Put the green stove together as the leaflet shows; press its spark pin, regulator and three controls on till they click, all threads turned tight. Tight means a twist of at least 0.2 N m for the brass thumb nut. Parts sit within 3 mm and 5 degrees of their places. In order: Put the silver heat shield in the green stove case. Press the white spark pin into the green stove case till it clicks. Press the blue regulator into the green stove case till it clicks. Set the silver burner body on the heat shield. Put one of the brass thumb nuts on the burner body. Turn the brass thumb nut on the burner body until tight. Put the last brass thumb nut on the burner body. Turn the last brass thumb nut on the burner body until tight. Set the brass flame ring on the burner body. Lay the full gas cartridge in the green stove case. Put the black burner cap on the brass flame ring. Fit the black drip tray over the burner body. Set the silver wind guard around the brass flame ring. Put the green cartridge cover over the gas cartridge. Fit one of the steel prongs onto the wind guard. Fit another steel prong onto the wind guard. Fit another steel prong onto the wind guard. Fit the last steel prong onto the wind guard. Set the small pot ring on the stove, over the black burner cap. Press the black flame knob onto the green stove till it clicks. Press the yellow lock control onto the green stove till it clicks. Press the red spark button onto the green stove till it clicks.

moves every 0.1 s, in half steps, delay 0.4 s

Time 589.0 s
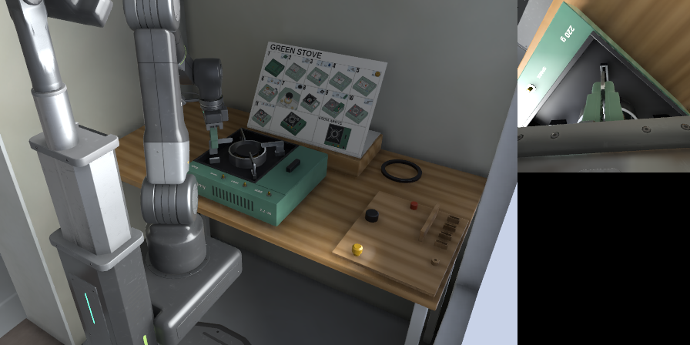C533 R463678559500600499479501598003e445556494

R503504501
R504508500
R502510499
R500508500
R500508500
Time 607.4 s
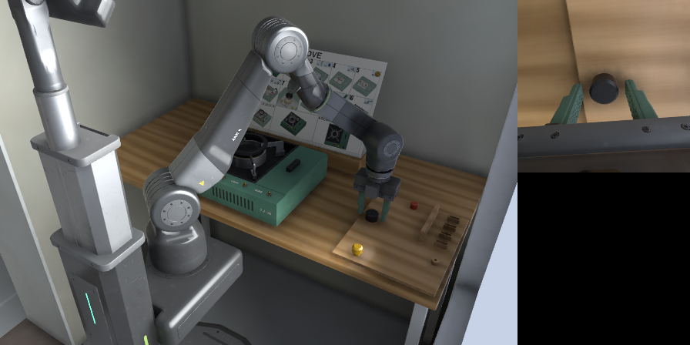C533 R575701506500600500584500447054e509578498

hold
R497498499500500500461
hold
hold
hold
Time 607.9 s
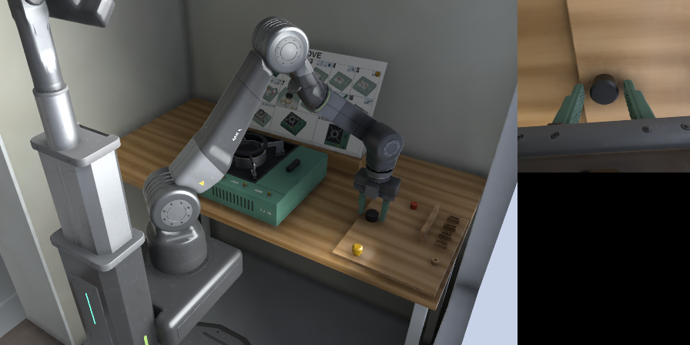C533 R575701506500600500584500446035e509578499

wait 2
R490480499
R478460499
R443442503
R406438505
R383440505
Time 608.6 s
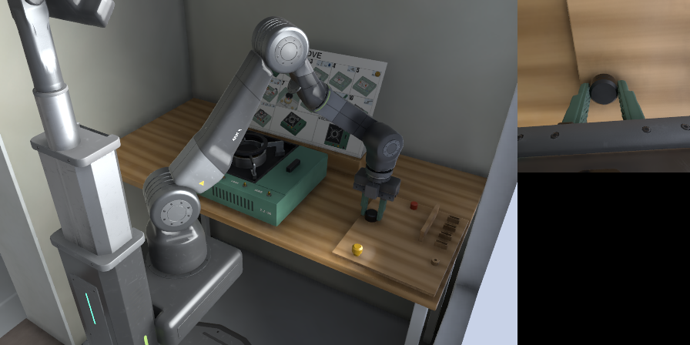C533 R574700506499600500584500447035e508577498

R375448503500502500500
R371454505
R368456505
R367458506499502503500
